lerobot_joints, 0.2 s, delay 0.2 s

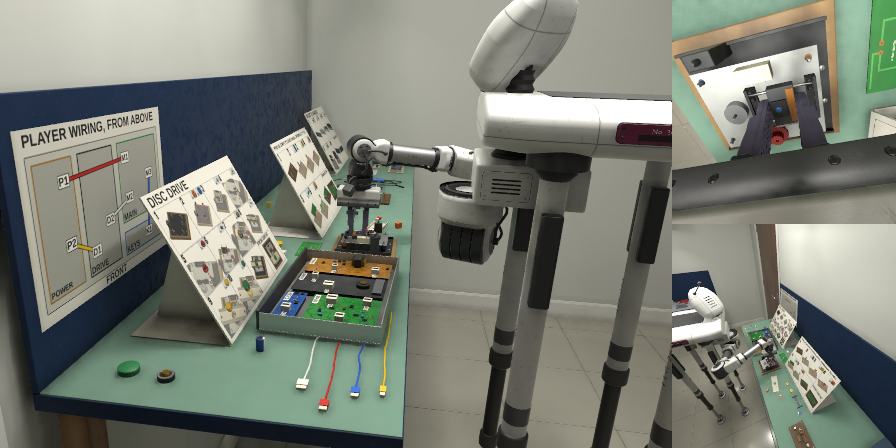R joints 105 101 -72 127 -71 97 -70, 517 -232 873, 0 0 -100, 100 8 0, 25. Torso joints 481. Base. Camera 285 1098 1312, 20 -93 -30, -97 -22 2
{"j1.pos": 105.5, "j2.pos": 100.8, "j3.pos": -72.3, "j4.pos": 126.8, "j5.pos": -70.8, "j6.pos": 97.3, "j7.pos": -70.2, "grip.pos": 22, "t1.pos": 480.7, "forward.pos": 0.0, "left.pos": 0.0, "turn_left.pos": 0.0}

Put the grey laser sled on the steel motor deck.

{"j1.pos": 105.5, "j2.pos": 100.7, "j3.pos": -72.4, "j4.pos": 126.9, "j5.pos": -70.9, "j6.pos": 97.3, "j7.pos": -70.2, "grip.pos": 36, "t1.pos": 480.6, "forward.pos": 0.0, "left.pos": 0.0, "turn_left.pos": 0.0}
